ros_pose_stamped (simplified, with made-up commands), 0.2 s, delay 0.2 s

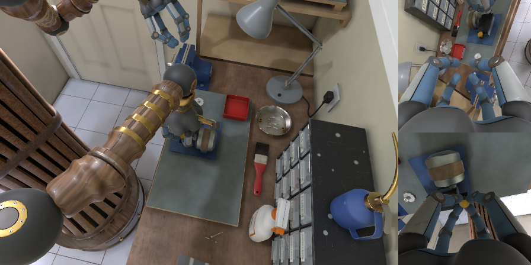R 476 341 145, 0 0 -100, -59 -81 0, 18, tips 0 -19 178, 18 0 178, 1 18 178, -19 1 178. L 294 575 305, 71 -12 -70, -23 -97 -6, 39, tips 0 30 179, 29 0 179, 0 -29 179, -29 0 179. Camera 722 25 876, -24 43 -87, 83 55 4
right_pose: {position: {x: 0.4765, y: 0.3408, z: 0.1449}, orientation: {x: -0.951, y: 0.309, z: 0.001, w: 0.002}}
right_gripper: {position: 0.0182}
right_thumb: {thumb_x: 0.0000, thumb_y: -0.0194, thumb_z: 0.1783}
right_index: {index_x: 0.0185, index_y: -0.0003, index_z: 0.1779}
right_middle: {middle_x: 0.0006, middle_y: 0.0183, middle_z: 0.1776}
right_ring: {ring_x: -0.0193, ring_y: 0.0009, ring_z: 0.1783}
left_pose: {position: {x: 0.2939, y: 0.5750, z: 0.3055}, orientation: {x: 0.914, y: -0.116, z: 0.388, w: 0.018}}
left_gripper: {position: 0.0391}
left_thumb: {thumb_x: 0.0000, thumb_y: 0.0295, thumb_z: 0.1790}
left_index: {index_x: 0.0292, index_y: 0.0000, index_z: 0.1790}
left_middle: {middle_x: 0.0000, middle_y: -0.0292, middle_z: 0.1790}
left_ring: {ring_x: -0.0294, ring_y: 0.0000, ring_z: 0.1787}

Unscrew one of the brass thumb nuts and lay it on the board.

right_pose: {position: {x: 0.4816, y: 0.3287, z: 0.1728}, orientation: {x: -0.885, y: 0.466, z: -0.001, w: 0.001}}
right_gripper: {position: 0.0034}
right_thumb: {thumb_x: 0.0000, thumb_y: 0.0004, thumb_z: 0.1664}
right_index: {index_x: -0.0084, index_y: -0.0026, index_z: 0.1601}
right_middle: {middle_x: -0.0014, middle_y: -0.0067, middle_z: 0.1616}
right_ring: {ring_x: 0.0076, ring_y: -0.0051, ring_z: 0.1613}
left_pose: {position: {x: 0.3115, y: 0.5583, z: 0.2908}, orientation: {x: 0.862, y: -0.382, z: 0.323, w: -0.082}}
left_gripper: {position: 0.0395}
left_index: {index_x: 0.0295, index_y: 0.0000, index_z: 0.1791}
left_middle: {middle_x: 0.0000, middle_y: -0.0295, middle_z: 0.1791}
left_ring: {ring_x: -0.0298, ring_y: 0.0000, ring_z: 0.1788}
